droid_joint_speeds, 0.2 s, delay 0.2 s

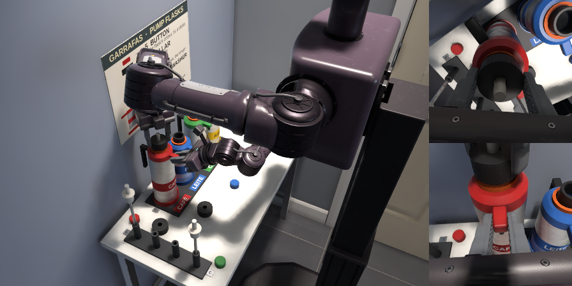R joints 19 9 -84 88 71 -46 16, 476 47 234, 87 2 -49, 3 -100 0, 17. L joints 94 10 -113 72 -69 10 116, 539 48 288, 0 0 -100, -60 -80 0, 54. Torso joints 938. Base. Camera -57 784 1111, 35 -66 -67, -88 -47 0

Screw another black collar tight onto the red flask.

[0.00, 0.00, 0.00, -0.01, -0.01, 0.01, 0.01, 1.00, 0.23, -0.12, -0.40, 0.12, 0.35, 0.25, -1.73, 0.60, 0.004, 0.000, 0.000, 0.00]
